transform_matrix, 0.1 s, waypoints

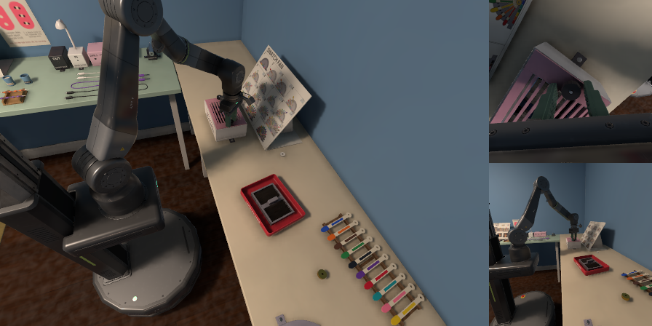R 530 185 95, 0 0 -100, -77 -64 0, 37. Base. Camera 265 -517 749, 28 56 -78, 93 -37 7
matrix: 0.644 -0.765 -0.001 0.530 -0.765 -0.644 -0.002 0.185 0.002 0.002 -1.000 0.095; gripper: 0.037
base: 0.000 0.000 0.000

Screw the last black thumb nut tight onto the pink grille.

matrix: 0.644 -0.765 -0.002 0.530 -0.765 -0.644 -0.003 0.185 0.002 0.003 -1.000 0.095; gripper: 0.000
